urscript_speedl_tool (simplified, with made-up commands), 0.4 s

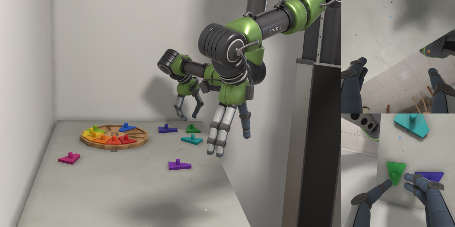R 93 615 2126, 7 100 6, -92 9 -37, 25, tips 0 -21 146, 12 21 146, -12 20 147. L 150 403 1203, 0 100 0, 56 0 83, 126, tips 0 75 145, 12 -74 147, -12 -74 147. Base. Camera 680, 1 28 96, 100 -3 0

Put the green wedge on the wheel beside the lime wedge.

right: speedl(in_tool([0.005, -0.010, 0.013, 0.04, 0.01, -0.09]), a=5)
right: rq_move(205)
right: set_thumb([0.000, 0.000, 0.000])
right: set_index([0.000, 0.000, 0.000])
right: set_middle([0.000, 0.000, 0.000])
left: speedl(in_tool([0.000, 0.000, 0.000, 0.00, 0.00, 0.00]), a=5)
left: rq_move(0)
left: set_thumb([0.000, 0.000, 0.000])
left: set_index([0.000, 0.000, 0.000])
left: set_middle([0.000, 0.000, 0.000])
set_base([0.000, 0.000, 0.000])
